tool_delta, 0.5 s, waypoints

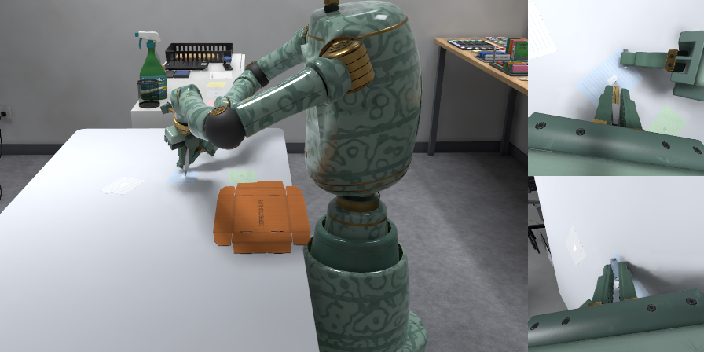R -241 624 1663, -60 69 -41, 47 71 52, 10. L -223 584 1598, -11 92 38, 83 -13 54, 12. Base. Camera 1405, 0 37 93, 100 0 0

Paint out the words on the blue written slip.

R500501501500500500491 L489490495500500500488 B500500500
